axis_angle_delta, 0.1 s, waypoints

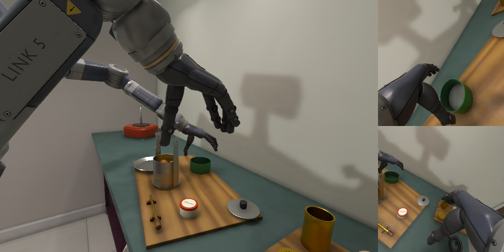R 516 -198 291, 11 21 -97, 95 26 16, 96, tips 15 -12 123, 21 106 124, 4 106 125, -13 107 122, -28 104 102. L 669 226 102, 23 9 -97, -95 22 -21, 96, tips 15 20 118, 21 -114 120, 4 -115 121, -13 -115 117, -29 -112 97. Base. Camera 427 -509 360, 24 95 -18, 97 -24 2

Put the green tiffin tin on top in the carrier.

right position: 0.0 0.0 0.0
left position: -0.1 -0.1 -1.2; rotation: 0.75 -0.28 0.59 0.9; thumb: 0.0 0.0 0.0; index: 0.0 0.1 0.0; middle: 0.0 0.0 -0.1; ring: 0.0 0.0 0.0; little: 0.1 0.0 0.0
base: 0.0 0.0 0.0
